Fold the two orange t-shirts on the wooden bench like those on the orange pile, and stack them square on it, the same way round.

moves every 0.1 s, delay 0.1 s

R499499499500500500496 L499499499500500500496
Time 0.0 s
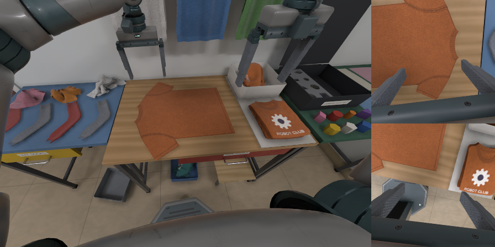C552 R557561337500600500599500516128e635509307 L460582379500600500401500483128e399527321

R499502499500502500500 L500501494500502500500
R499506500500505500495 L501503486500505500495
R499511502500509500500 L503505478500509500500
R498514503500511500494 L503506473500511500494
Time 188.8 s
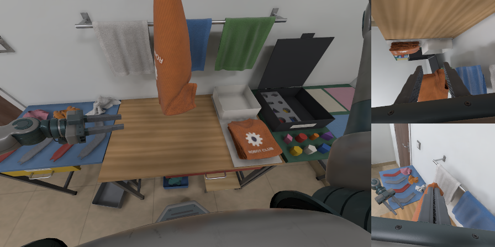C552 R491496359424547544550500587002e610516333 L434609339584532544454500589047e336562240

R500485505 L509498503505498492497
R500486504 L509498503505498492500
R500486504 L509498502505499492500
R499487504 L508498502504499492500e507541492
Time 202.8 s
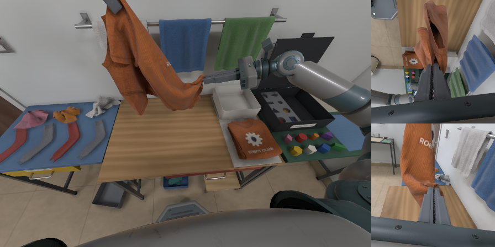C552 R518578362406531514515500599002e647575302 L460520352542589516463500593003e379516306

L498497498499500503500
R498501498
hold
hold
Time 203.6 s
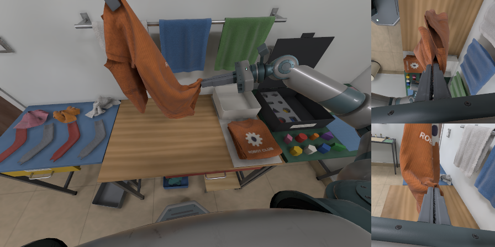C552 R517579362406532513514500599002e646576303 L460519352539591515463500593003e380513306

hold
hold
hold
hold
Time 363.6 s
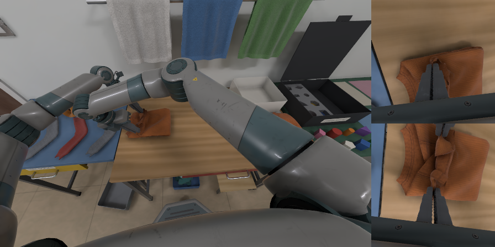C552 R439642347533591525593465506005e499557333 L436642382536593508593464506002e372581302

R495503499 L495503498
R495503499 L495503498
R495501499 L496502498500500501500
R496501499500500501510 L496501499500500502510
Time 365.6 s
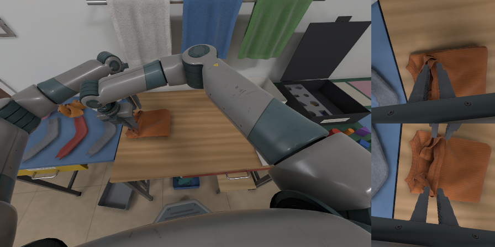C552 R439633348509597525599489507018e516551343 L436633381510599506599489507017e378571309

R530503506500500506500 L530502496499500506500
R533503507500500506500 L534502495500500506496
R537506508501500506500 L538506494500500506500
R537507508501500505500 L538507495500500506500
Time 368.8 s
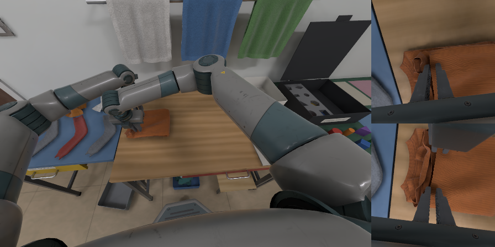C552 R436645351498597526600500507012e520559344 L434645377499600505600500507013e380575310

R485500498 L485500498
R485500497 L485500498
R485500498 L485500499
R485500497 L485500499
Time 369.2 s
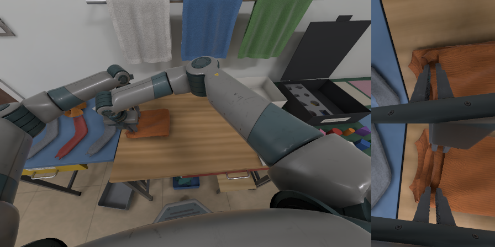C552 R431645351498597526600500507012e515560342 L429645377499600505600500507013e376575307

R485500497 L485501499
R485500497 L484500499
R484500497 L483500499
R483500498 L483500499
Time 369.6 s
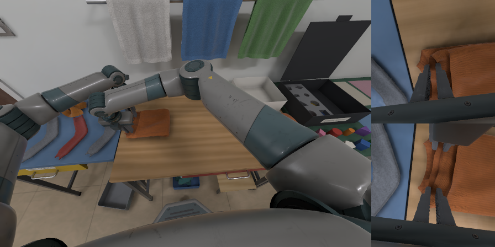C552 R425646350498597526600500507012e509561339 L423646377499600505600500507013e374575305

R484500497 L484500499
R485500497 L485500499
R488499497 L487499499
R491497498500500500503 L491497499
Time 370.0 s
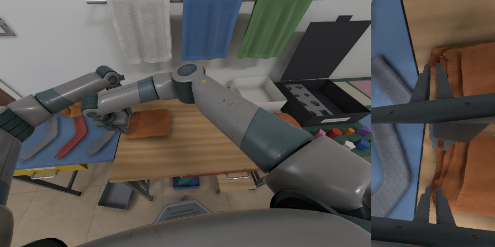C552 R420646349498597526600500507012e504562336 L418646377499600505600500507013e371575303

R494492498e491495495 L494492500
R496486498 L496486500500500500503
R498479497 L497479500
R499476497 L498475500
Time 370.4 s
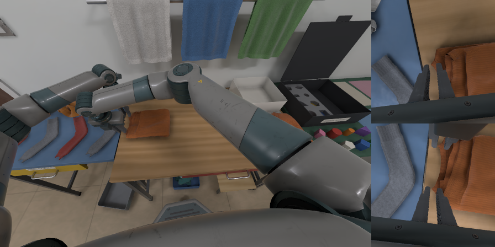C552 R418643349499597525600500507015e502560335 L416643377500600505600500507016e370573302

R500480498 L500480500
hold
L501497499
R501499500
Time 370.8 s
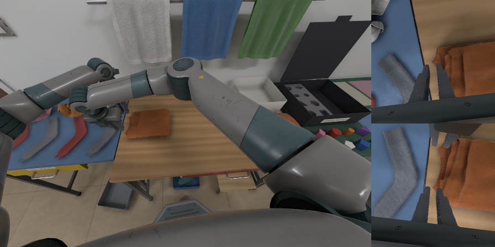C552 R417638348499597526600500507015e502557336 L416638377500600505600500507016e370571303

hold
hold
R503497498 L503497500
R505495497499500501503 L505495501
R508493497498500501500 L507493501501500500500e504496505
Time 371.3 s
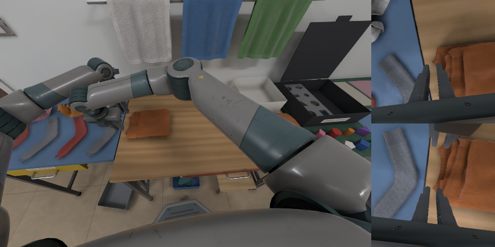C552 R418638348499597526600500507015e503557336 L416638378500600505600500507016e370571303

R510492497 L509492502501500500503e504495505
R511492496497500500500 L511491502
R512492497 L512491502
R514492497497500500500 L514492502501500500500
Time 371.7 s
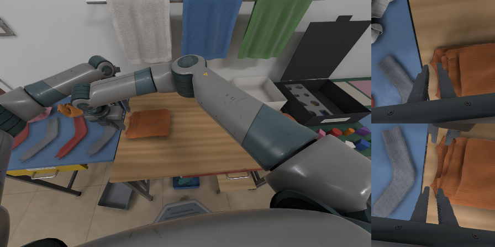C552 R421635347498597523600501507018e507556338 L419635379500600506600500507019e371569304

R516492497497500500504 L516492503501500500503
R519494497496500500500 L517493503
R520495497496500500503e517497509 L519494503
R523497498 L522496503
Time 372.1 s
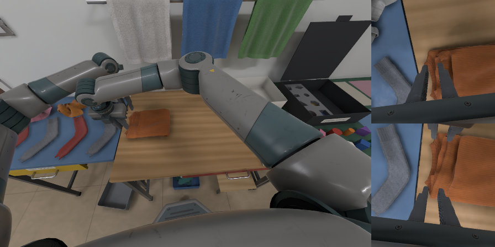C552 R426633347498598519600501507025e512555341 L424633380500600507600500507022e374568307

R526498498 L527498503501500500505
R532498500 L531498503e519499514
R537499500500500499506 L537499502500501500503
R542499501 L542499502
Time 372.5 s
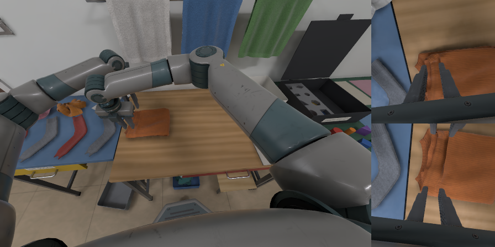C552 R435632346498598518600501507031e522552345 L433632381500600507600500507030e380568311

R546500501499500499503 L546500502500500500503
R548500503 L548500503
R549500503 L549500502501500500503
R548500503500500500500 L548500502
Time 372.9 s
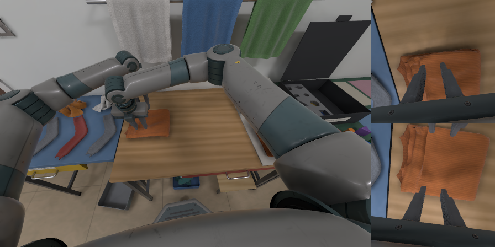C552 R450633347498598517600501507034e536553350 L448633382500600507600500507036e390569318

R547500503500500500505e545497508 L546500501500500500503
R543500503 L542500501
R539501502500500500503 L539500501500500500503e532501514
R532501502 L532500501e527499511
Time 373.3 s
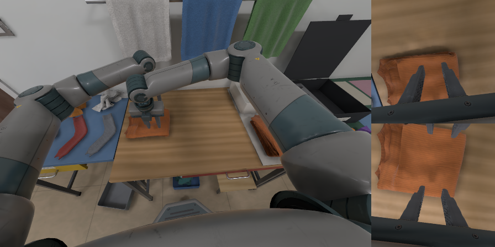C552 R467633349498598518600501507042e551551352 L465633383500600507600500507042e400570323

R526501501 L526500500e521498508
R518501501 L518501499
R511501500 L511501500
R506502500 L506502500
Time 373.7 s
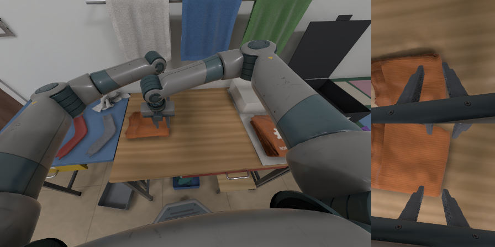C552 R474634349498598518600501507042e558552352 L471634383499600507600500507042e406570325

R503504499500500499503 L503504499500500500503
R502506499 L502505499
R502507499 L502506499
R501507499 L501507499
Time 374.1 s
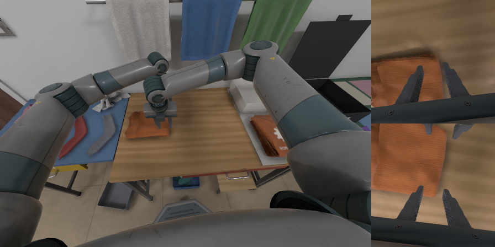C552 R475636349498598517600500507045e558553352 L473636383499600507600500507045e407571325

R501507499 L501507499
R501506499 L500506499
R500505499 L500505499
R500503500
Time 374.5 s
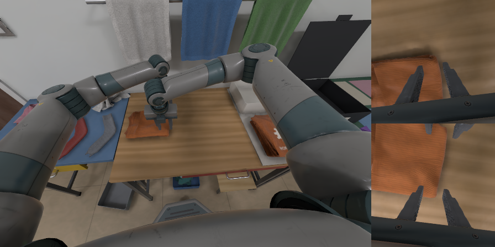C552 R476639349498598517600500507045e558554352 L473638383499600507600500507045e407572325

hold
L501500499
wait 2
L500499499
hold
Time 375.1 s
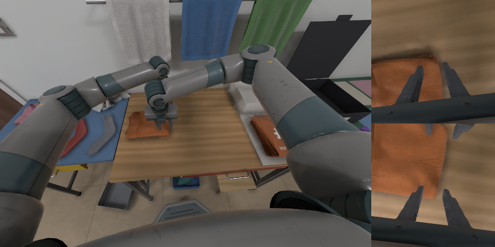C552 R475639350498598517600500507045e558555352 L473639383499600507600500507045e408573325

L499499498
hold
L499499499
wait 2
L500499499
hold
